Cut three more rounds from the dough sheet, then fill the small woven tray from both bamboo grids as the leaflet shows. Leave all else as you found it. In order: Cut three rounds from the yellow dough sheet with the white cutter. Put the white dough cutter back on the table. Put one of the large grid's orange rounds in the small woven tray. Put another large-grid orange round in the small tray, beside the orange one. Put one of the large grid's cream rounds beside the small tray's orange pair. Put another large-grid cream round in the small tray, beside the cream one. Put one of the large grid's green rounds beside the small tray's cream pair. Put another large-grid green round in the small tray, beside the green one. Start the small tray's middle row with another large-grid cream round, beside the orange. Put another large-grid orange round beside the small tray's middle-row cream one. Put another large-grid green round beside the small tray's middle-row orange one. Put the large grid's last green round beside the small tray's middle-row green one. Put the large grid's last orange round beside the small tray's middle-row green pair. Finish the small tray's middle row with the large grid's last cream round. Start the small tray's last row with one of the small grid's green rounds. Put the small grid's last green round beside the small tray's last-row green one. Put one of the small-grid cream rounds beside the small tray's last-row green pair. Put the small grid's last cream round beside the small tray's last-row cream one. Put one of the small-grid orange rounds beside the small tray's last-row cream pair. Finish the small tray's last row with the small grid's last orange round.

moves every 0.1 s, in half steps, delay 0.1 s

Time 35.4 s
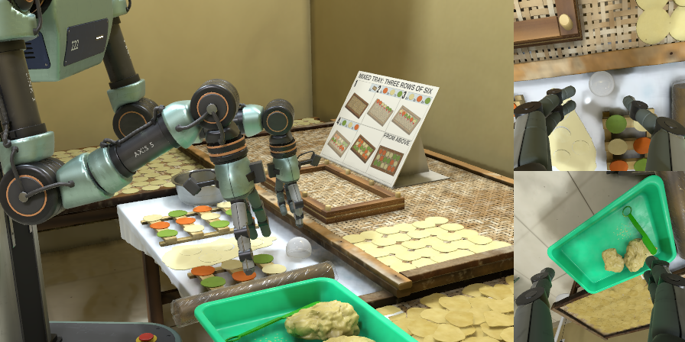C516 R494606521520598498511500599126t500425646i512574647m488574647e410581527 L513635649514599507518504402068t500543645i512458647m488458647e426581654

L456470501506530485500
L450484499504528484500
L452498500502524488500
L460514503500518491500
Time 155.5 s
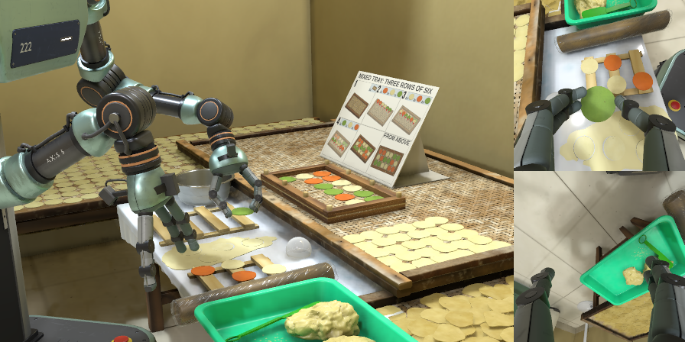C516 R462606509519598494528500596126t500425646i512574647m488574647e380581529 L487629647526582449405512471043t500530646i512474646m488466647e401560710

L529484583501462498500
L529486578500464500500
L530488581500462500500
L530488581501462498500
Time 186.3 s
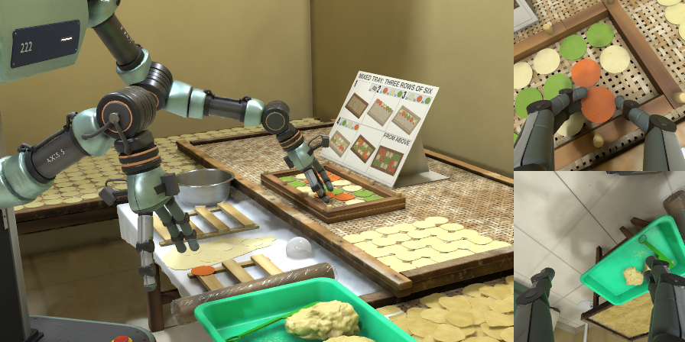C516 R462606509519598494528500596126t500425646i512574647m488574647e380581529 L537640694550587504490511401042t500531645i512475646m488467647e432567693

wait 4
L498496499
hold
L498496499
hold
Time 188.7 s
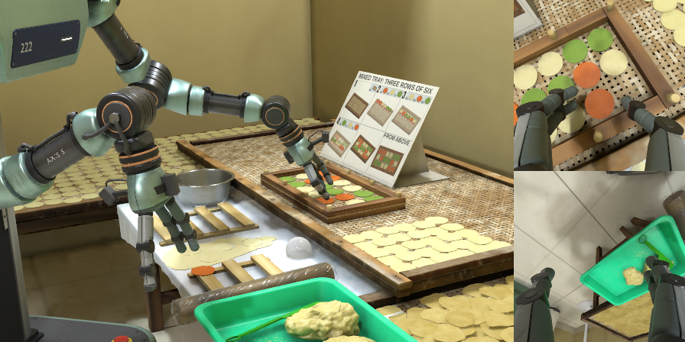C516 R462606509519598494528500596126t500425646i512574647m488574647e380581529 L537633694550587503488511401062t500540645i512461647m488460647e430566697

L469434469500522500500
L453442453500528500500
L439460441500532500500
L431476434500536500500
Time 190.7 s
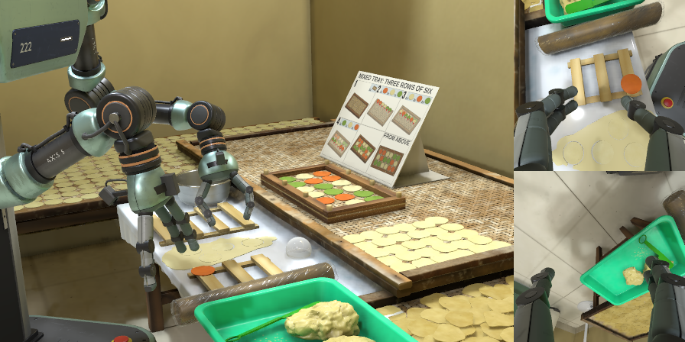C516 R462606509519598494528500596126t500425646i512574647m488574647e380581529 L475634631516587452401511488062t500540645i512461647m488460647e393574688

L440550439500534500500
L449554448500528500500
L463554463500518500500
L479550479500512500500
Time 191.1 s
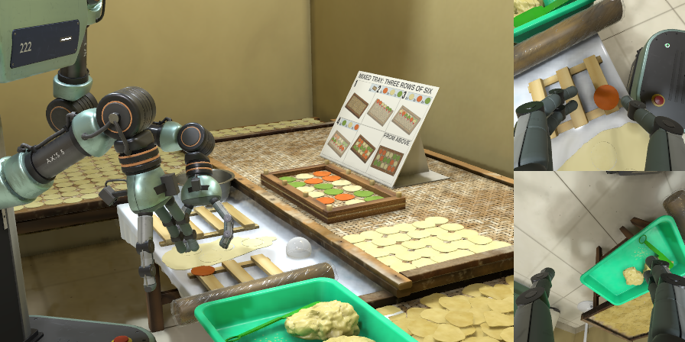C516 R462606509519598494528500596126t500425646i512574647m488574647e380581529 L464646620506587450401511508062t500540645i512461647m488460647e387578672

L492536493
L497522498
L500510500
hold
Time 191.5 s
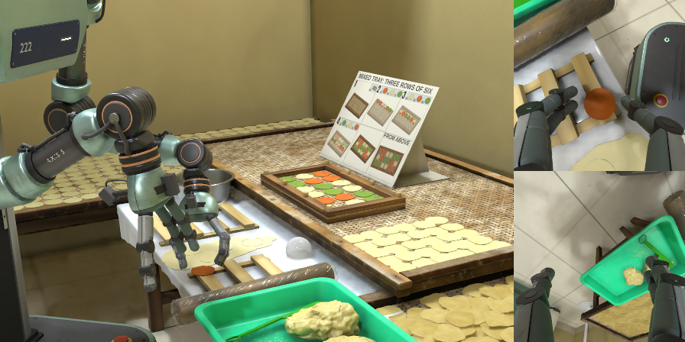C516 R462606509519598494528500596126t500425646i512574647m488574647e380581529 L463652619504587450401511511062t500540645i512461647m488460647e388579670

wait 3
L497500501
L499500502
hold
hold
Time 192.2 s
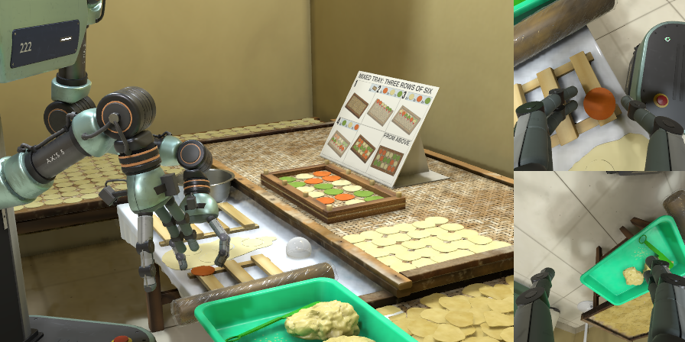C516 R462606509519598494528500596126t500425646i512574647m488574647e380581529 L463652619504587450401511511062t500540645i512461647m488460647e388579670

hold
L500512500t500492500i500508500m500509500
L500522500t500498500i500502500m500502500
L500518500t500494499i500504499m500504499
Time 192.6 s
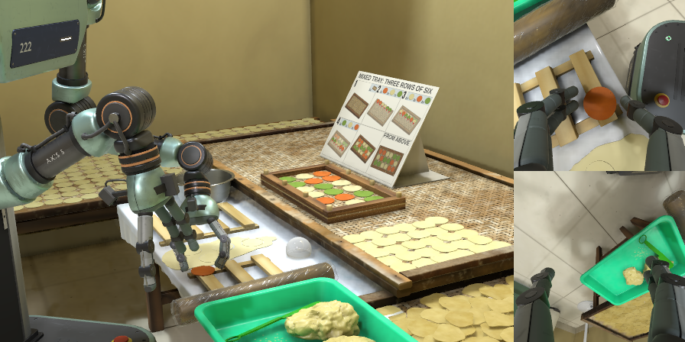C516 R462606509519598494528500596126t500425646i512574647m488574647e380581529 L463655619504587450401511511054t500536646i512465647m488465647e389579669

L500506500t500495500i500505500m500506500
Lm500505500
Lt500496500i500505500m500505500
Lt500499500i500501500m500502499
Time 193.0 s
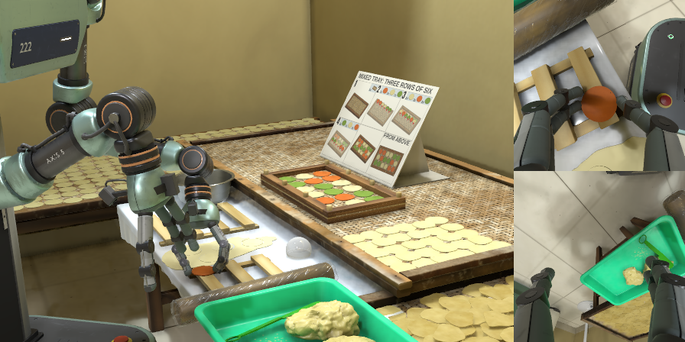C516 R462606509519598494528500596126t500425646i512574647m488574647e380581529 L463656619504587450401511511047t500533646i512469647m488467647e389579669

Lt500496499i500502499m500504499
L500486500t500494499i500503500m500506499
L499470502
L503452504500496500500t500493499i500503500m500507499
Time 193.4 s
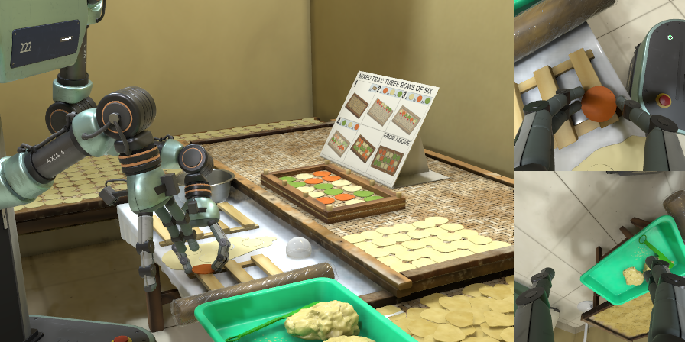C516 R462606509519598494528500596126t500425646i512574647m488574647e380581529 L464653619504587450401511510045t500531645i512472646m488467647e388579670

L509436508500490500500m500508499
L525426521500484500500t500493499i500502500m500509499
L540420534500478500500
L555430545500474500500
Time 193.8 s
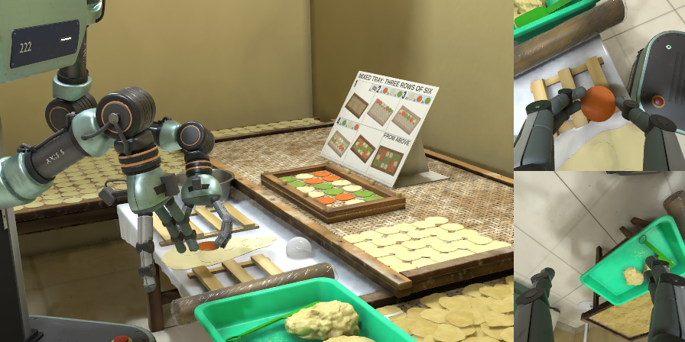C516 R462606509519598495528500596126t500425646i512574647m488574647e380581529 L469638624510587451401511499043t500530645i512474646m488467647e389577678

L566442551500470500500
L572454556498468499500
L575460558498466499500
L574468560500464500500
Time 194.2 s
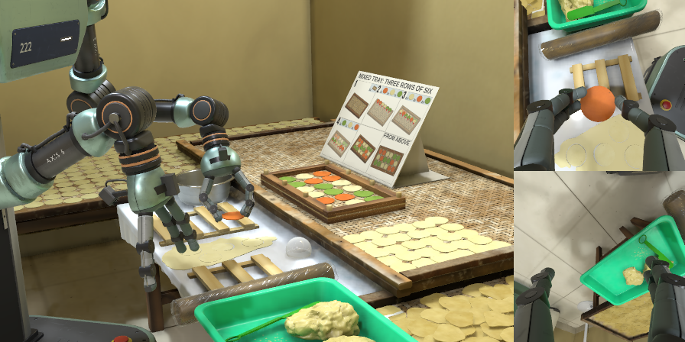C516 R462606509519598494528500596126t500425646i512574647m488574647e380581529 L484627635521587455404511476042t500530645i512474646m488467647e399572694

L574472560500464500500
L575478558500464500500
L575482558501464498500t500495499
L572486559501464498500m500509498
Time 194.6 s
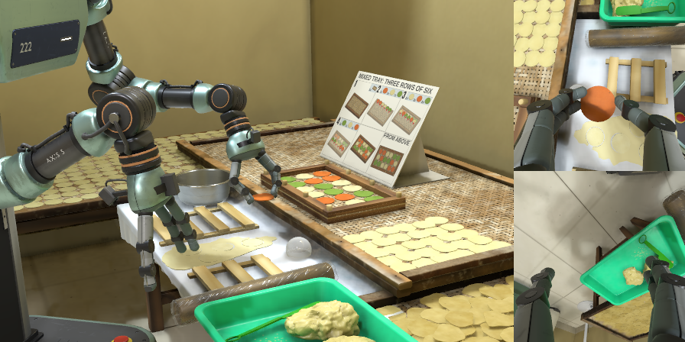C516 R462606509519598494528500596126t500425646i512574647m488574647e380581529 L501623648532587462413510451042t500530645i512474646m488467647e409567702

L576488561501462498500
L579490560501462498500
L579494560501464498500
L576500561500466500500
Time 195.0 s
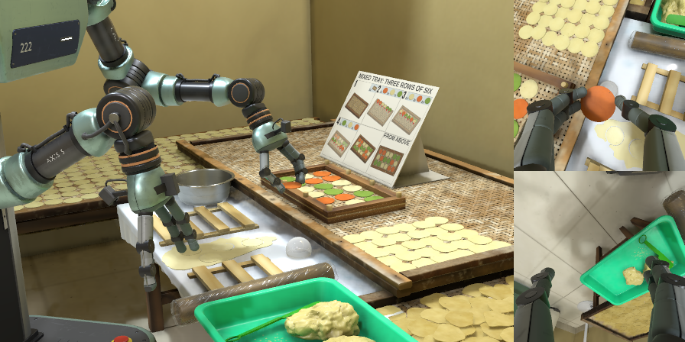C516 R462606509519598494528500596126t500425646i512574647m488574647e380581529 L518621662541587472430511430043t500530645i512474646m488467647e419565703

L578506562500468500500
L576514561501470498500t500494499m500510499
L573522557501472498500
L562536549501476498500
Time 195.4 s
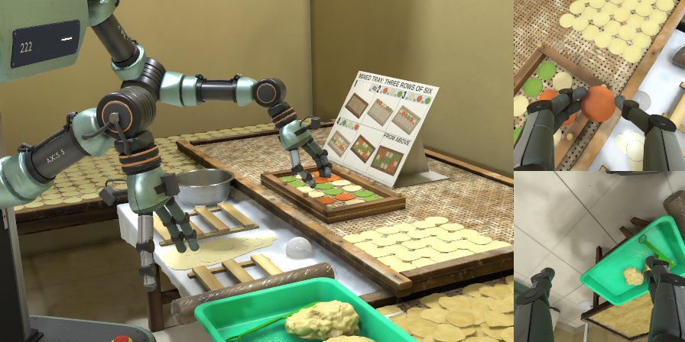C516 R462606509519598494528500596126t500425646i512574647m488574647e380581529 L535625675546587481447510416043t500530645i512474646m488467647e430565698

L547548538503482499500i500500499m500509498
L528552520503488499500
L511548509501492498500t500495499m500508499
L501534503m500509498
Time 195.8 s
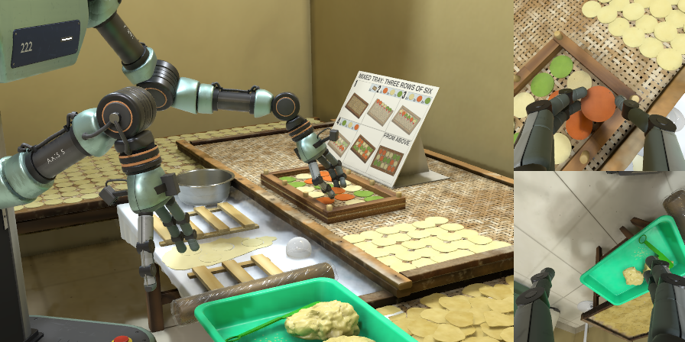C516 R462606509519598494528500596126t500425646i512574647m488574647e380581529 L542635681548587486456510411043t500531645i512475645m488467647e437566690

L498520499t500494498
L500508500m500510498
L500502500
hold
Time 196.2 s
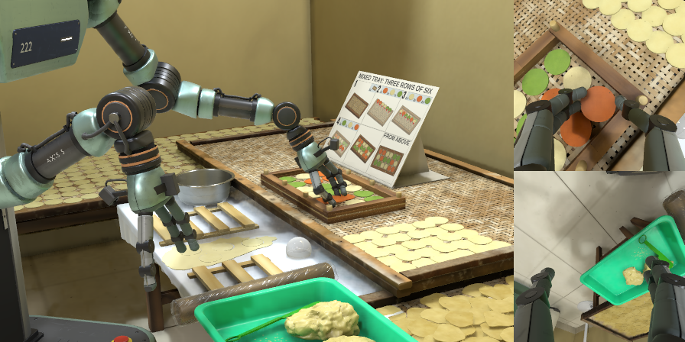C516 R462606509519598494528500596126t500425646i512574647m488574647e380581529 L543639681548586487457511410043t500531645i512475645m488467647e437567688

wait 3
Lt500495499m500507499
Lt500498500m500502500
L498496499t500501500i500499500m500499500
Lt500502500i500498500m500498500
Lt500504500i500496500m500497500
Lt500504500i500496500m500497500
Li500494500
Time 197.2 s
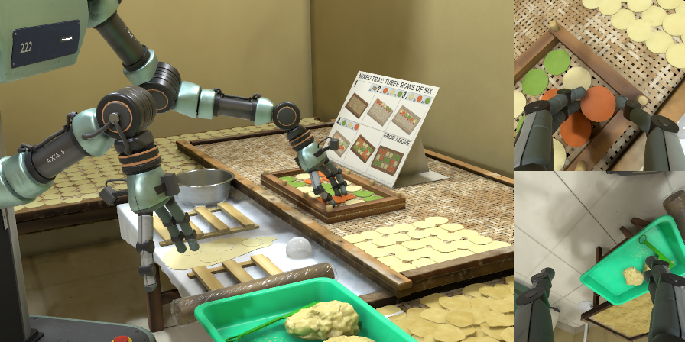C516 R462606509519598494528500596126t500425646i512574647m488574647e380581529 L543638681548586487457511410049t500534645i512471645m488464647e437567688

Lm500501500
L498496499t500502500
L498486499
L497474498t500502500
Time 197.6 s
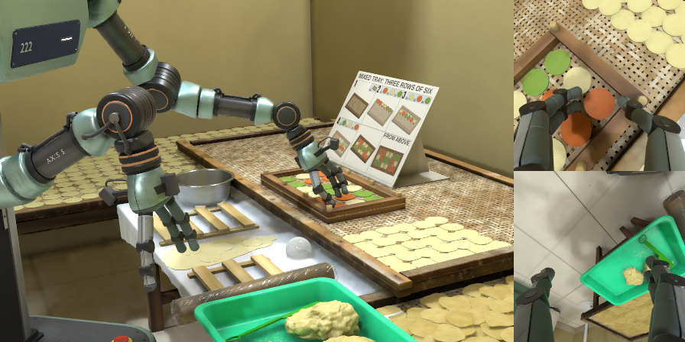C516 R462606509519598494528500596126t500425646i512574647m488574647e380581529 L543638681548586487457511410053t500536645i512467645m488464647e437567689

L490456497i500499501
L481440494i500498501
L468428487
L455420482
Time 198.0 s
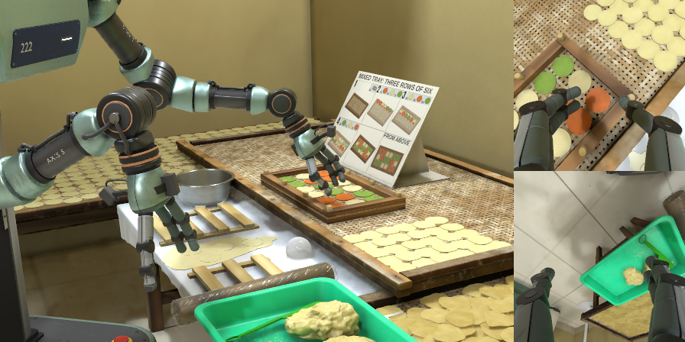C516 R462606509519598494528500596126t500425646i512574647m488574647e380581529 L539626679549586487457511410054t500537645i512466646m488464647e432565696

L442424477i500499500
L435428473
L433434469
L429440467
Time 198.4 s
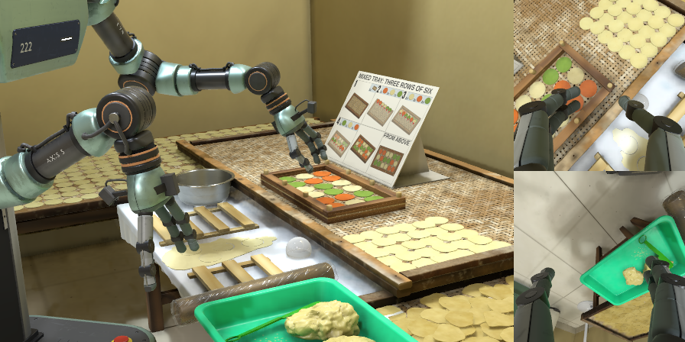C516 R462606509519598494528500596126t500425646i512574647m488574647e380581529 L526611674549586487457511410055t500537645i512465646m488464647e422558709

L432448471
L437454474
L448466478
L458474481
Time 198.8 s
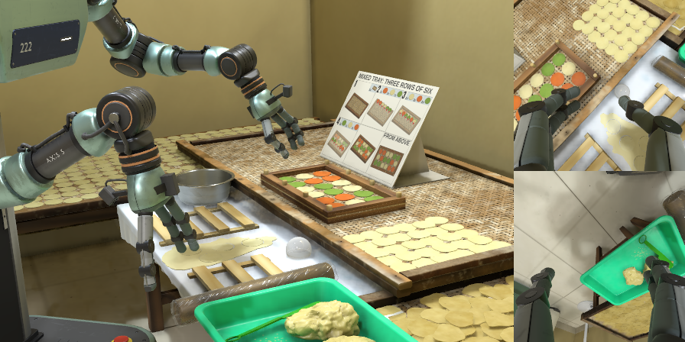C516 R462606509519598494528500596126t500425646i512574647m488574647e380581529 L513601668549586487457511410055t500537645i512465646m488464647e418547720

L471480486
L482486492
L490494497
hold
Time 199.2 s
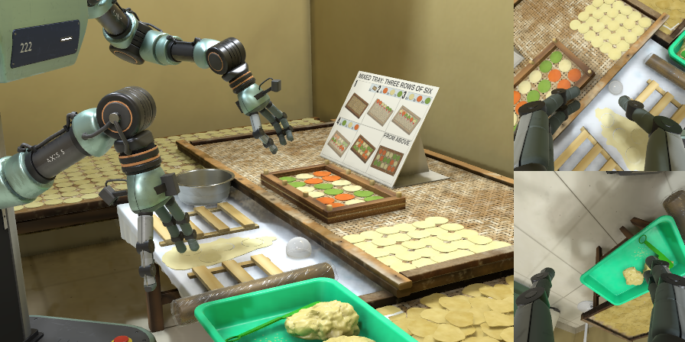C516 R462606509519598494528500596126t500425646i512574647m488574647e380581529 L508599666549586487457511410055t500537645i512465646m488464647e418542723

L498498499
hold
hold
hold
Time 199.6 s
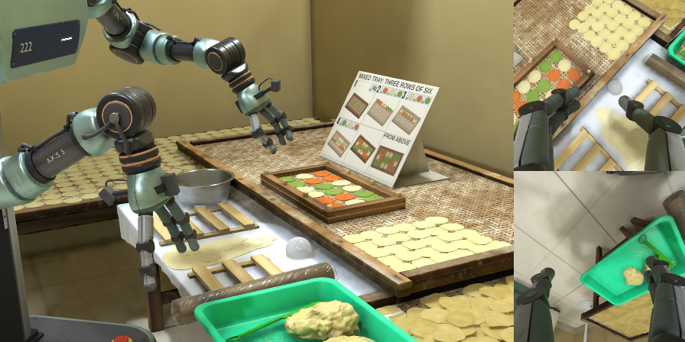C516 R462606509519598494528500596126t500425646i512574647m488574647e380581529 L508599666548586487457511410055t500537645i512465646m488464647e418542723

hold
hold
hold
hold
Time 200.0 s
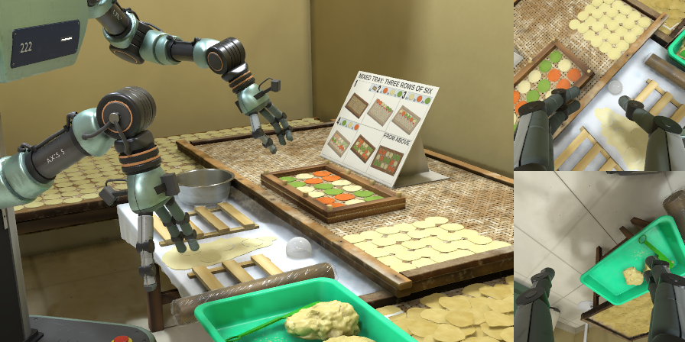C516 R462606509519598494528500596126t500425646i512574647m488574647e380581529 L508599666548586487457511410055t500537645i512465646m488464647e418542723

hold
hold
hold
hold
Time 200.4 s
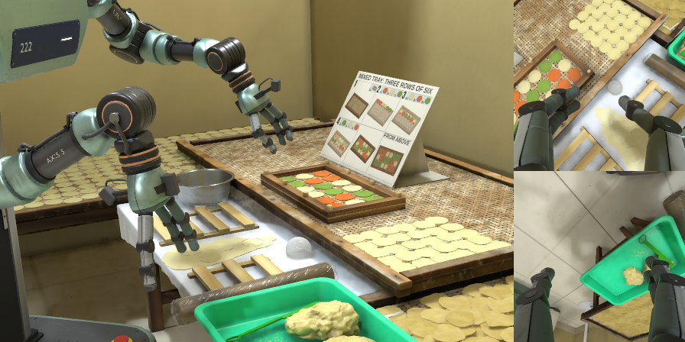C516 R462606509519598494528500596126t500425646i512574647m488574647e380581529 L508599666548586487457511410055t500537645i512465646m488464647e418542723

done
